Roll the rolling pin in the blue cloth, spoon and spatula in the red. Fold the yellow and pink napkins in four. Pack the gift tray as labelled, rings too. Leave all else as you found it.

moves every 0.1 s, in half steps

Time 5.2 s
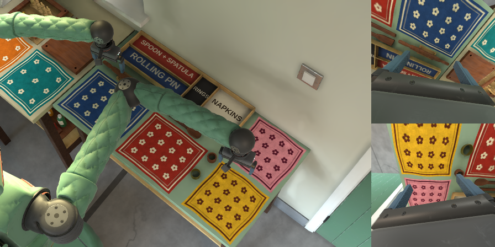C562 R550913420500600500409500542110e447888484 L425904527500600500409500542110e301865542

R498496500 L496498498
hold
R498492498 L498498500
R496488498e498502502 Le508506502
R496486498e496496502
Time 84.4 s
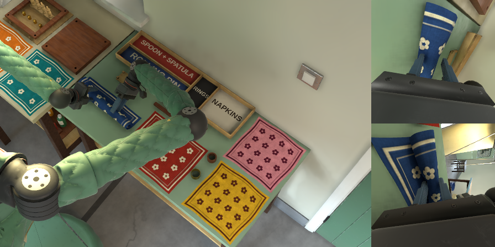C562 R426948497447556437463417457028e505855432 L402948520545572553546430555038e275855541

L496502496
L498500498500500500500
hold
hold
L500498500500500500490
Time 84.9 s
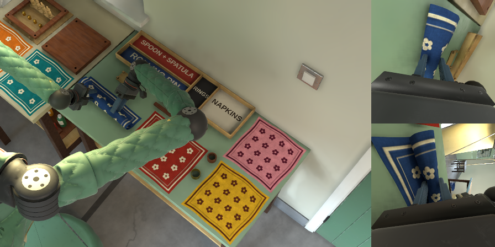C562 R426948497447556437464417457028e505855432 L402948520545572553546431555030e275856541

L500498500500500500490
L498498498500500500490
L498498498
hold
L500498500
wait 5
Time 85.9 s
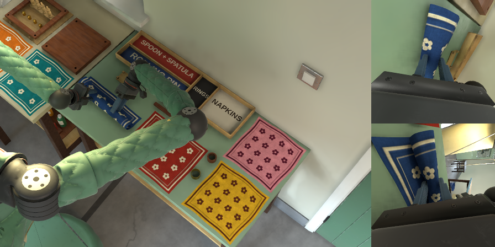C562 R426948497447556436464417457028e505855432 L402948520545572553546431555028e275855541

R498494498500500500505
R498492498500500500520
R498490498
R498490498502498500500
R502490502510498493500
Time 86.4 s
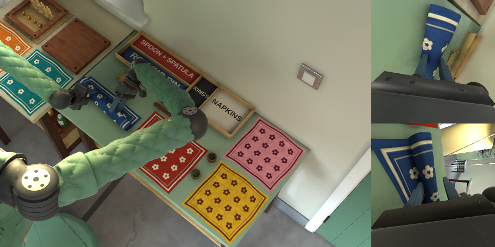C562 R426946497448557437463418456048e506855432 L402948520545572553546431555028e275856541

R506490506521500483500e506470504
R508486508525500477500 L498498498490500507500e514478507
R507482510525500477500 L498498498479500517500
R508480508525500479500 L498496498475500523500
R506480506525500479500 L498498498475500523500
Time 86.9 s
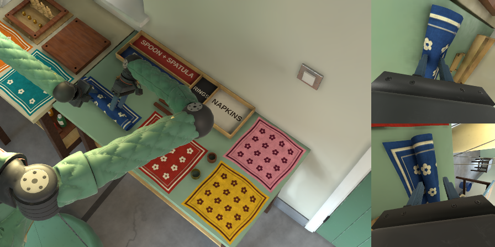C562 R428942500461579453449439439048e510844430 L402948520535584542554446564028e278849543

R502484502525500479500 L498496498475500521500
R498492498525500479500e504470500 L496496498475500521500
R494496496525500479500e502468504 L496500498475500523490
R494494496525500479500 L498502498475500523490
R496496494523500477500 L496504496475500521492
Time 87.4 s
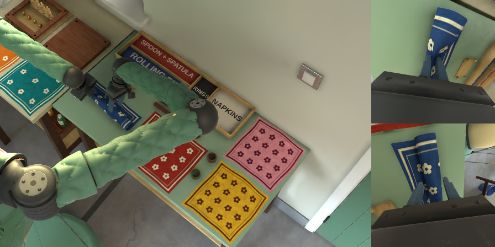C562 R428941499478594474440466428048e513834427 L402947519517596520562473574010e284839544

R496496496525500477500 L496508498475500523494
R494498496525500479500 L496508500475500523495
R496496496525500479500 L498510498473500523500e540504498
R496496494525500479500 L496510498475500523500e536508498
R496496496525500479500 L494510498475500523500e538518496
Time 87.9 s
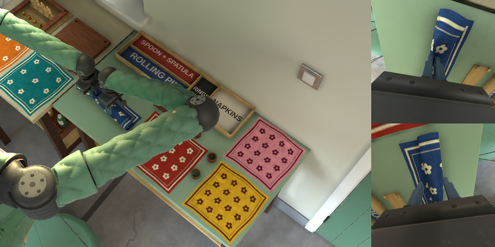C562 R427941498498600498436497423048e513828427 L401947519498600497564504576005e291836545

R494496496525500477500 L494510496475500523500e536522496
R492498494523500477500 L494512496475500523500e538528494
R492498494523500479500 L494512496475500523500
R494498494525500479500 L494512496475500523500
R496498494525500477500e487508521 L492512494475500523500
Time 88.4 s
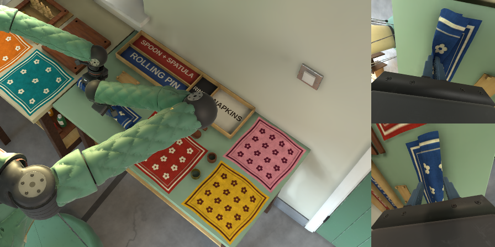C562 R426941497518596521438528426048e512827430 L402946519478594473560534572005e299839544

R494498496525500477500 L492512494475500523500
R494500496525500479500 L490512493475500525500
R496504498523500479500 L490510491475500523500
R500508502523500477500 L490508493475502523490e545536486
R502514504525500477500 L492508496475502523500e551534485
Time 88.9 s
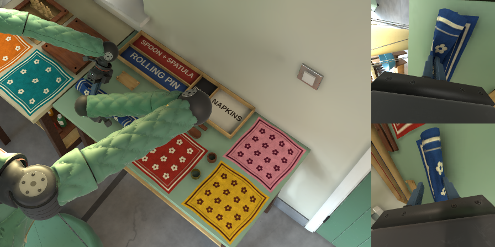C562 R426943497536583542447556436048e508832435 L401947519461578452551562560005e308846542

R504516506525500479500e487552511 L492506496477500523500
R506512508523500481500e492564498 L492504496477500523500
R504510506515500487500e496544498 L492504496477502523500
R504508504506500494497 L494504494479502519500
R502506502 L494502496487502513500
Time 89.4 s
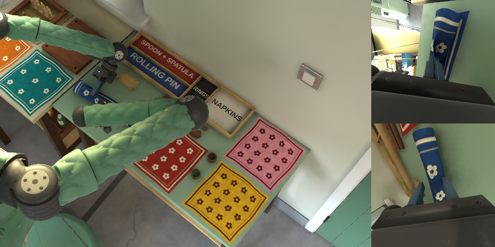C562 R428947499545572553454570445045e506843436 L401947518448557437537582544002e318854538

R500504500
R498500500
L494500498500500500500
hold
hold
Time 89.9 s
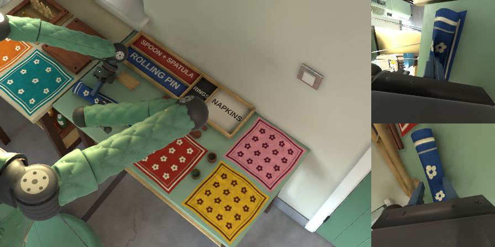C562 R428947499545572553454570445045e506844436 L401947518447556436536583543002e319855537

hold
hold
hold
R496498498492498506503
R494496496483496513506
R492496494477496519500
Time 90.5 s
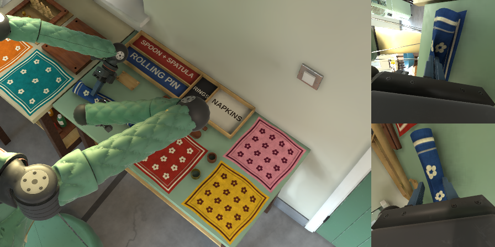C562 R427947499541577549452564440048e507842435 L401947518447556436536583543002e319855537

R490496493475496521506
R490494495475496521500e511474489
R492494496473494521500e511472489
R494498498473494521500e509476490
R496502500475494521500
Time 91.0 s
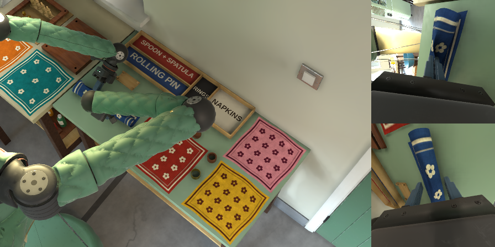C562 R426947498522593529445537425054e511835430 L401947518447556436536583543002e319855537

R498506500475494519500
R498508502473494519500
R498506502475494517500
R498506502479494515500e493494512
R498508500485498511500
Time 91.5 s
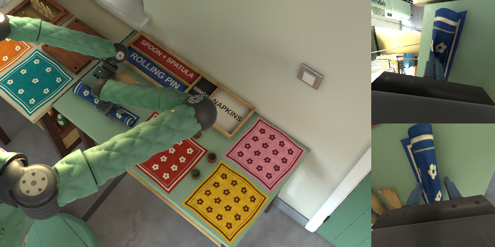C562 R426949498505600508446509417054e511831430 L401947518447556436536583543002e319855537

R498508500492500506500
R498510498494500504500
R496510498494500504497
R498506498496500502500
R498504500496500502500
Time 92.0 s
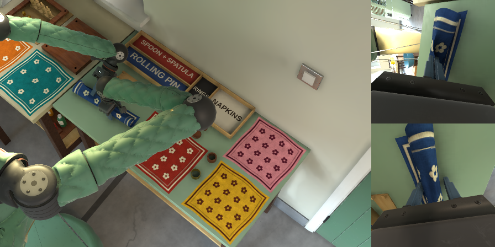C562 R426952498501600501445501416051e511833431 L401947518447556436536583543002e319855537

hold
hold
hold
R498496498500500500496
hold
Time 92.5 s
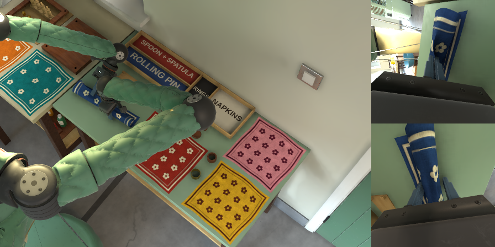C562 R426953498500600500445500416047e511833431 L401947518447556436536583543002e319855537

R498498500500500500497
hold
R498498498500500500496
hold
R498496498500500498496
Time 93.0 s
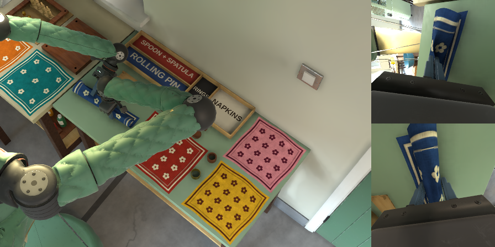C562 R426953498500600500445500416040e511833431 L401947518447556436536583543002e319855537

hold
R496498500500500500496
hold
R498498498500500500496
hold
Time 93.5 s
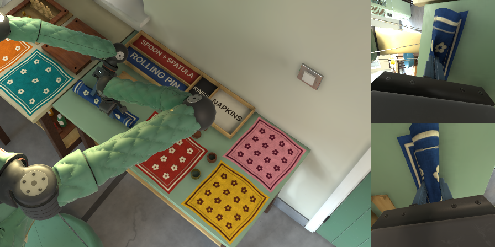C562 R426953498500600500445500416030e511833431 L401947518447556436536583543002e319855537

hold
hold
R498496500500500500496
hold
R498498498500498500505
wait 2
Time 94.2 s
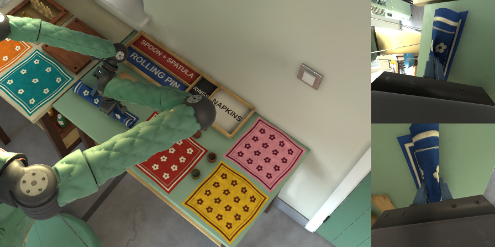C562 R426953498500600500446500416029e511833431 L401947518447556436536583543002e319855537

hold
L498498500500500500510
L498498502500500500512
L500496504
L502494504
L504488506506500496500
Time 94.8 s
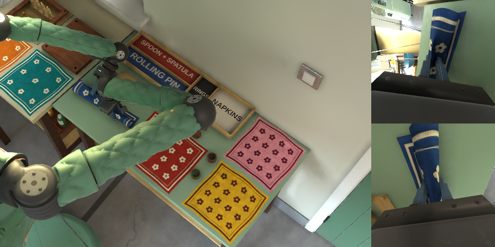C562 R426953498500600500446500416029e511833431 L401947519447556437536583543014e320855537

L507482510511500491500
L509478513513500489500
L509476513515500489500
L507476510515500487500
L506480506515500485500
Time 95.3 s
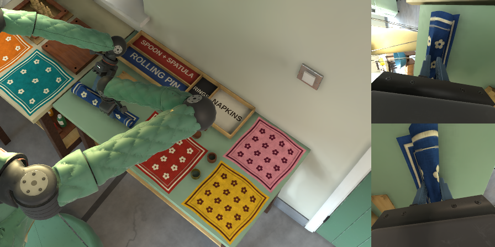C562 R426953498500600500446500416029e511833431 L404942523454570445545572553014e316849540

R496496498500502498500 L500486502517500485500e490480505
R494496496 L494490496517500487500e486482505
R492498494500502500500 L489492487517500485500e480484507
R490498491 L485494483519500483500
R489496489500502500500 L483492481519500483500
